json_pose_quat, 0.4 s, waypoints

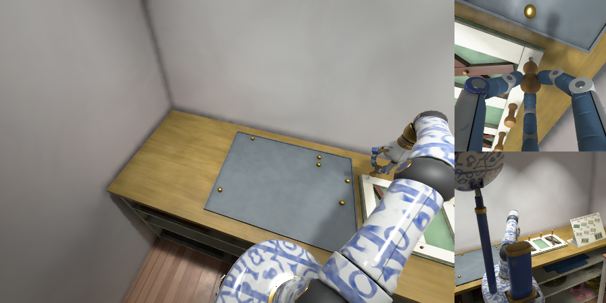R 642 -276 118, 1 -1 -100, 99 -17 1, 22, tips 0 -19 146, 17 9 146, -17 9 146. Base. Camera 12 176 775, 60 21 -78, 33 -94 0
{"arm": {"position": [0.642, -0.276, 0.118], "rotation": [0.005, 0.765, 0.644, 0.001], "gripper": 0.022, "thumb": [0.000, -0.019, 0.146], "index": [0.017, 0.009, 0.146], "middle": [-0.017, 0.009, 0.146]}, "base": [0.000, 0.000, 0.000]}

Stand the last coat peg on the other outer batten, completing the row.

{"arm": {"position": [0.643, -0.275, 0.111], "rotation": [0.001, 0.765, 0.644, 0.002], "gripper": 0.008, "thumb": [0.000, -0.009, 0.142], "index": [0.005, 0.002, 0.140], "middle": [-0.006, 0.003, 0.140]}}
